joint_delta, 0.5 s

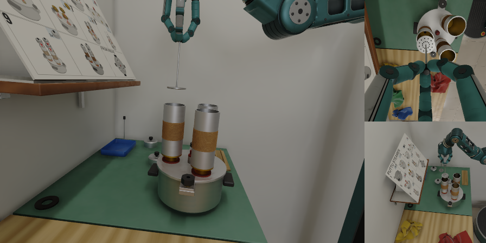R joints -10 66 72 -24 -104 -155, 649 61 445, 0 0 -100, -88 47 0, 6, tips 0 -9 152, 11 6 152, -11 6 152. Torso joints 776. Base. Camera 613 568 341, 2 -97 -22, -100 -4 7

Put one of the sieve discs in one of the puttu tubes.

R497495520493487492494t500512494i483491490m516492491 B493500500
